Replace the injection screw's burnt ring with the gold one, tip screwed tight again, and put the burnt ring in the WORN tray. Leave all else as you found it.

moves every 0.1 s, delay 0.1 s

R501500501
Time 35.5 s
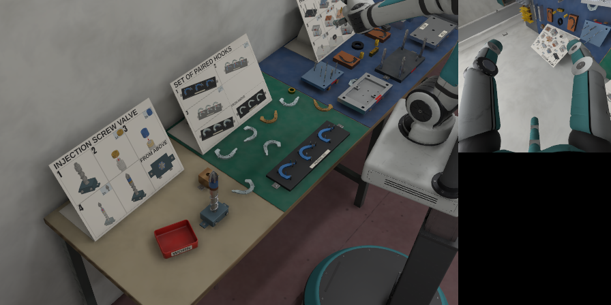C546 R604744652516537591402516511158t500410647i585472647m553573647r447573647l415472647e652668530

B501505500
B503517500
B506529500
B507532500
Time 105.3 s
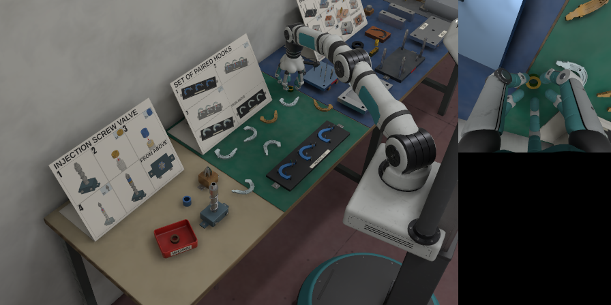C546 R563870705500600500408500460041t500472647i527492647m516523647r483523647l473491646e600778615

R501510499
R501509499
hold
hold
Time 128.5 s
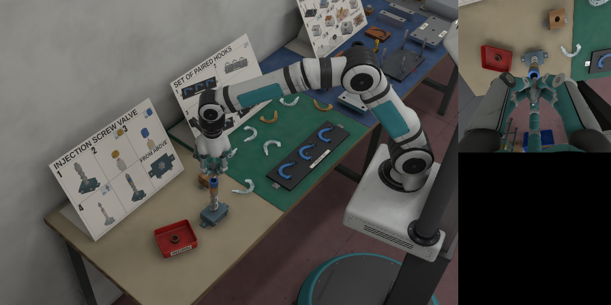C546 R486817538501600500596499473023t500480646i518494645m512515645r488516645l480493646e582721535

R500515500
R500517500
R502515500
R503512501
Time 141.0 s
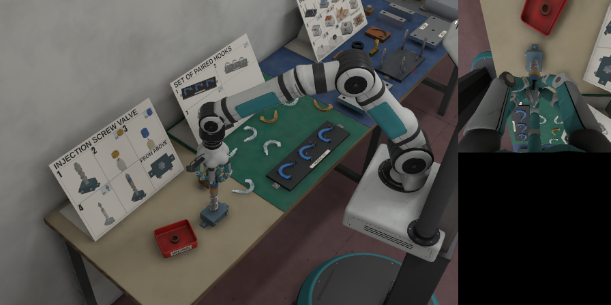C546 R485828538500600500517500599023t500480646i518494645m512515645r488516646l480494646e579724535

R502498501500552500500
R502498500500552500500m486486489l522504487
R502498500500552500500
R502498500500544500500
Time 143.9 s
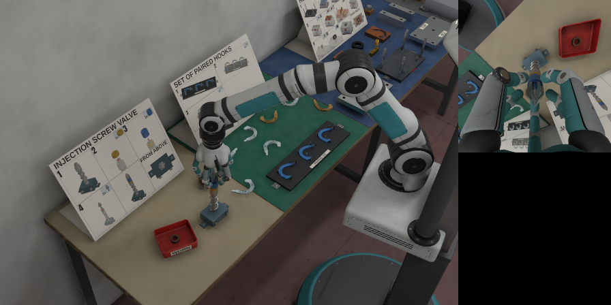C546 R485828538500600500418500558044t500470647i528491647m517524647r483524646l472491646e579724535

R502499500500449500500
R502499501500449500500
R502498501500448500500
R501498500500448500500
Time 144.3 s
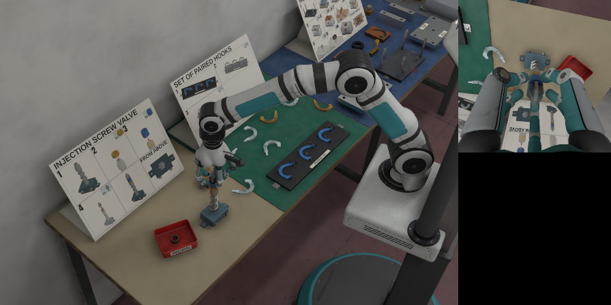C546 R486828538500600500401500484044t500470647i528491647m517524647r483524646l472491646e579724535

R501499500500448500500
R501499500500448500500
R502499500499448500500
R502499500499448500500
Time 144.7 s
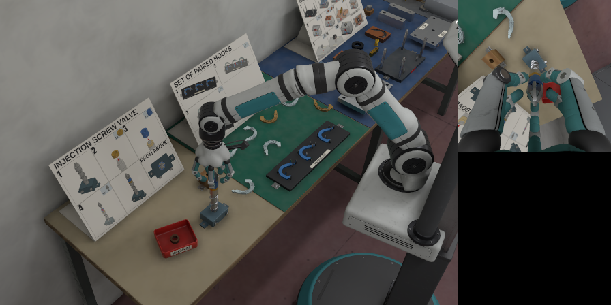C546 R485828538500600500441500419044t500470647i528491647m517524647r483524646l472491646e579724535

R501499501500448500500
R501499501500448501500
R502499500500448500500
R502498500500448500500
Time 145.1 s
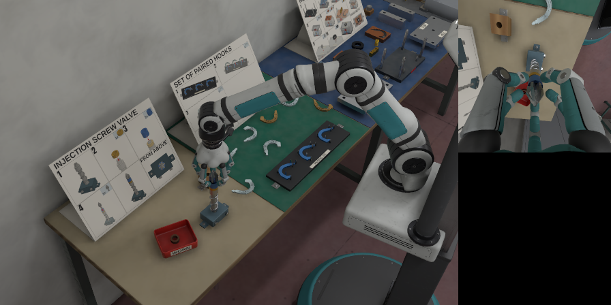C546 R485828538500600500515500401044t500470647i528491647m517524647r483524646l472491646e579724535

R501498500500448500500
R501499501500448501500
R502499501500455500500
R502499500500465500500
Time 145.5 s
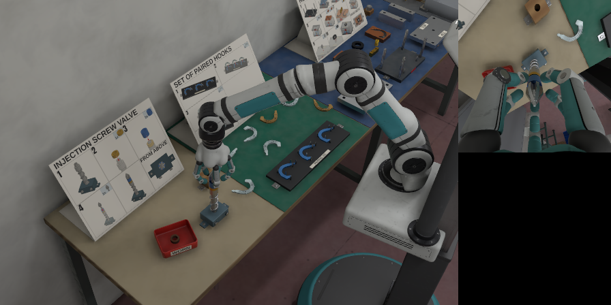C546 R485828538500600500580500441044t500470647i528491647m517524647r483524646l472491646e579724535

R501499500500477500500
hold
hold
hold
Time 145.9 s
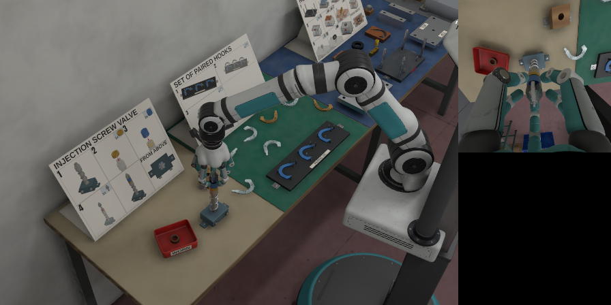C546 R485828538501600500596500473044t500470647i528491647m517524647r483524646l472491646e579724535

hold
hold
R502498501
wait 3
Rt500504500i496501500m498497500r502497500l503501500
Rt500507500i493502500m496494500r504494500l506502500
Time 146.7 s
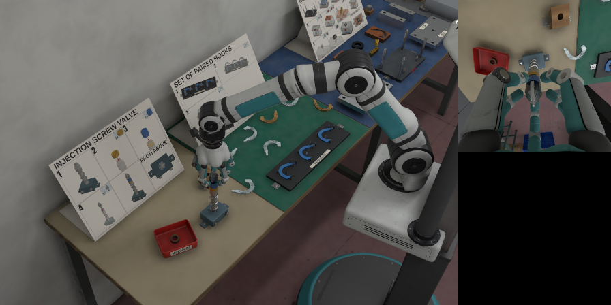C546 R486828538501600500596500472044t500470647i528491647m517524647r483524646l472491646e579724535

Rt500510500i493502500m497496500r506492500l509503500
Rt500505500i495502500m497495500r503496500l504502500
Rt500504500i495502500m497495500r503496500l505502500
R502499500t500504498i495502497m497496497r503496497l505502497
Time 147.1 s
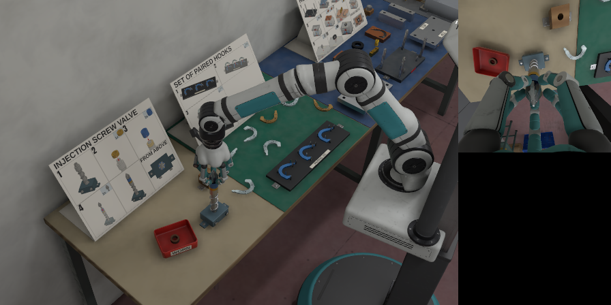C546 R486828538500600500596500472030t500478647i522493647m514519647r487518647l478493647e579724535

Rt500510495i487504493m492489493r508488493l514504493
Rt500516491i480506487m488484487r513482487l521507487
R502499500500507500500i482506489m489486489r512483488l520506488
R502498500500518500500t500511494i488504493m492490493r509487492l515504492
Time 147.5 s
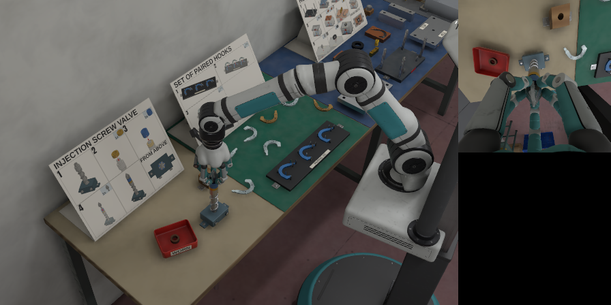C546 R486828538500600500596500472024t500480646i518494645m512515645r488517646l480493646e579724535

R502498500500532500500t500513493i486505491m491489492r510485490l517504490
R502498501500544501500t500512493i487505492m491490493r509486491l516504491
R502498501500550501500t500514492i483506490m489488491r511483489l519505489
R501498501500552500500t500516491i481506488m488486489r512481487l522505487
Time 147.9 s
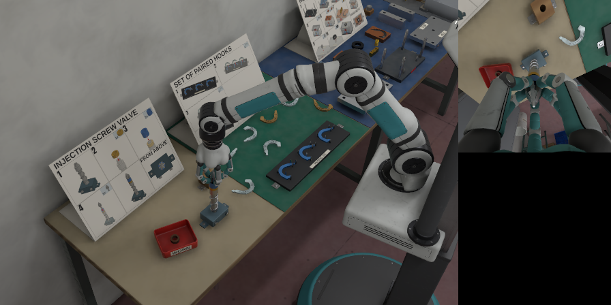C546 R486828538500600500575500434024t500480646i518494645m512515645r488517646l480494646e579723535

R501498501500553500500
R501498501500553500500i482506489
R501498501500553500500
R501498501500553500500
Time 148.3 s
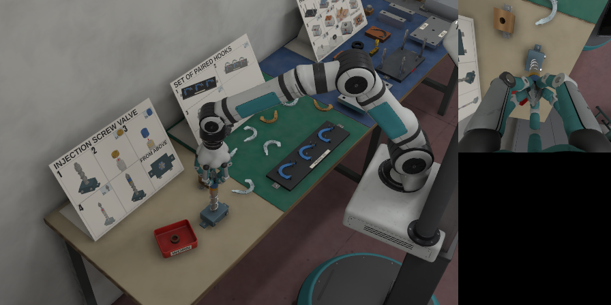C546 R486828538500600500506500400023t500480646i518494645m512515645r488517646l480494645e579723535

R501498501500552500500
R502498502500552500500
R502498502500553500500
R502498502500553500500
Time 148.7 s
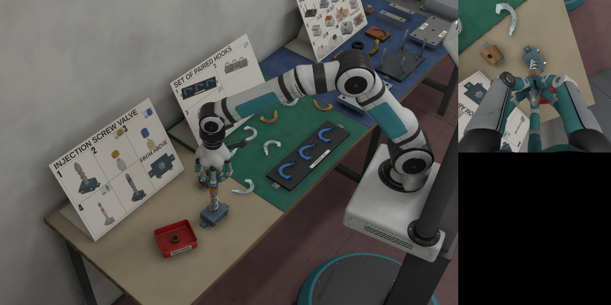C546 R486828538500600500426500432024t500481646i518495645m512515645r489517646l480494645e579723535

R502498502500553500500
R502498502500552500500
R502498502501552500500
R502498502501553500500
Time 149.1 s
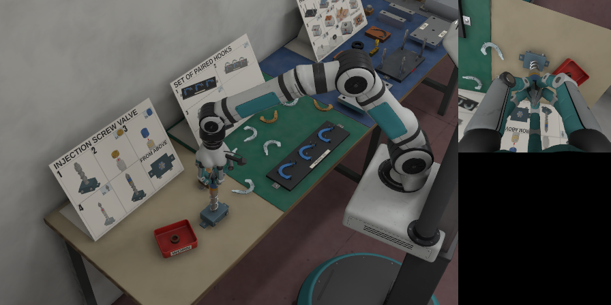C546 R485828538500600499400500494024t500480646i518495645m512515645r489517646l480494645e579723535

R502498502500553500500m487486490r511480486l522503487
R503498502500553500500
R503498502500552500500
R503498502500552500500
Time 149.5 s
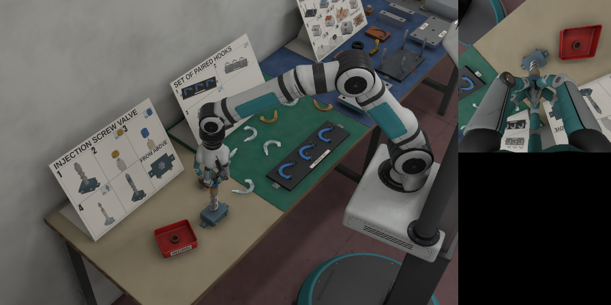C546 R485829538500600500433500574024t500480646i518494645m512515645r489517645l481494645e579724535

R503498502500553500500
R503498502500553500500
R503498501500553500500
R503498501500552500500m487488490r511481487
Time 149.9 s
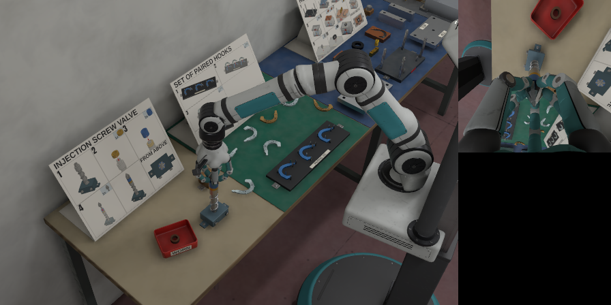C546 R485829538500600500505500600023t500480646i518494645m512515645r489516645l481493645e579723535

R503498501500552500500
R503498501500553500500
R503498501500553500500
R503498501500549500500
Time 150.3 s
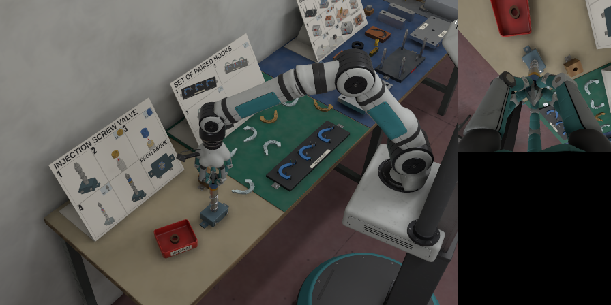C546 R485829538500600500567500574023t500480646i518494645m512515645r489516645l480493645e579723535

R503497501500539499500
R502497500500527499500
R502498500500513500500
Rt500517490i482506490m488488491
